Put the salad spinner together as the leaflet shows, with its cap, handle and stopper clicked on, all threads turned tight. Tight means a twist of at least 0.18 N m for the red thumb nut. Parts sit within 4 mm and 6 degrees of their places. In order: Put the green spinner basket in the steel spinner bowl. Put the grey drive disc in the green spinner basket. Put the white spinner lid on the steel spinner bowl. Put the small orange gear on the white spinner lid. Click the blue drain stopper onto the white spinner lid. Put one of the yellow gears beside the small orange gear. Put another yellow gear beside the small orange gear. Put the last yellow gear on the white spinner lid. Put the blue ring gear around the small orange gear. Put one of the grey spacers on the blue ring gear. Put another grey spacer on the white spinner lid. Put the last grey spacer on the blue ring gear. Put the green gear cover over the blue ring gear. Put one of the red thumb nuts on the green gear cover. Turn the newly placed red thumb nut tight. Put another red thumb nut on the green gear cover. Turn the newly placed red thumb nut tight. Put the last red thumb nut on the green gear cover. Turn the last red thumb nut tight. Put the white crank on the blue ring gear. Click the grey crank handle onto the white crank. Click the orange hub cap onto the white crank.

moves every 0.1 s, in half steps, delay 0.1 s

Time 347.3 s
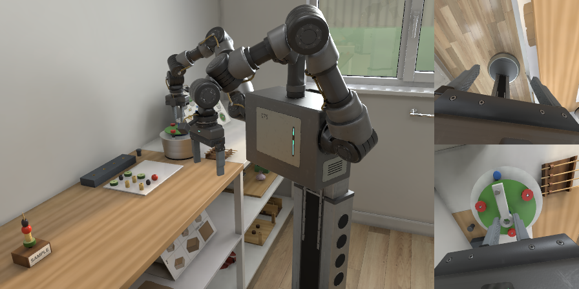C520 R447638725500600500591500458028e501541701 L489611510500600500443500582110e554516502

R500500500
R500504500
R500508500
R501510498
R501512498
R500512500
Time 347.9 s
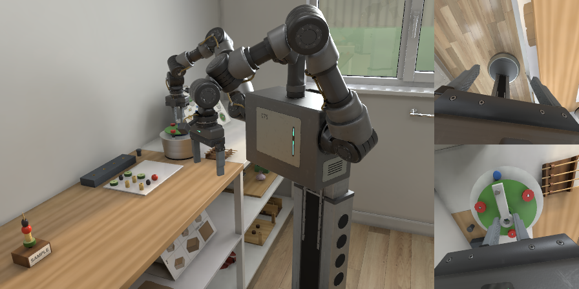C520 R447640724500600500591500458028e501542702 L489611510500600500443500582110e554516502

R500512500
R500512500
R500512500
R500512500
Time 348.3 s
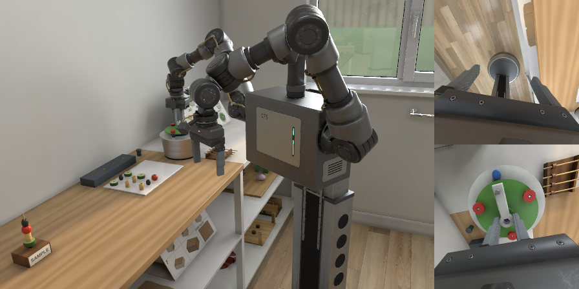C520 R447642724500600500591500459028e500543703 L489611510500600500443500582110e554516502

R500512500
R501512498
R501510498
hold
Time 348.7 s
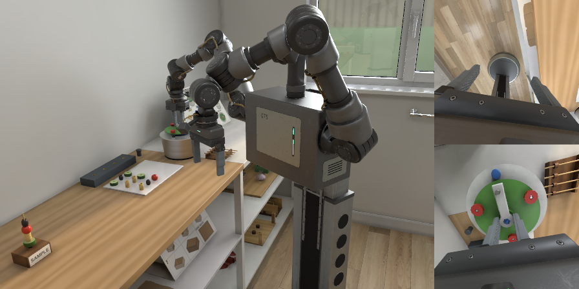C520 R447645724500600500591500458028e500544704 L489611510500600500443500582110e554516502

hold
R500500500500500500510
hold
hold
hold
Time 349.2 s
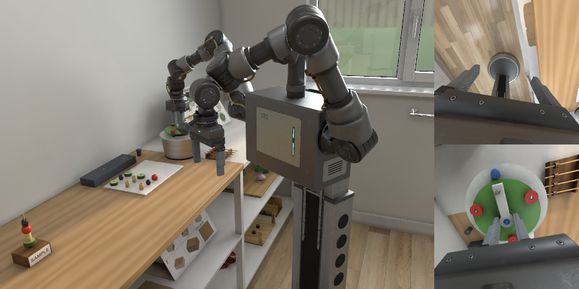C520 R447645724500600500591500458038e500545704 L489611510500600500443500582110e554516502

hold
hold
R502482501
R500462500
R498438499499508502500
